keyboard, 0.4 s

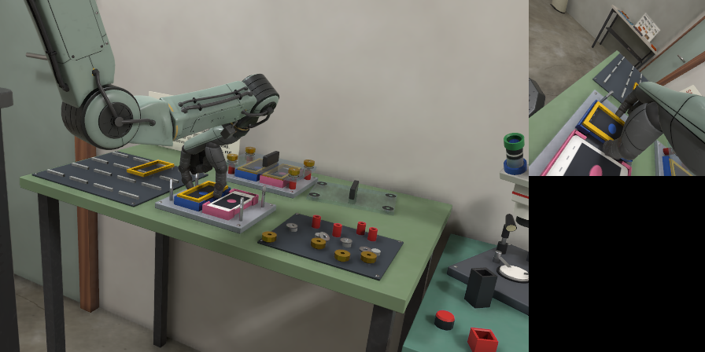R -109 391 1085, 4 100 7, -89 0 47, 37, tips 19 17 149, 19 92 150, 8 54 77, -14 51 68. Camera 431, 3 31 95, 100 -8 0

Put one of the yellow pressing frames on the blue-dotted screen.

> a3 r41 w4 z5 thumb 0 -4 0 index 0 4 0 middle 0 -1 3 ring 0 -1 2
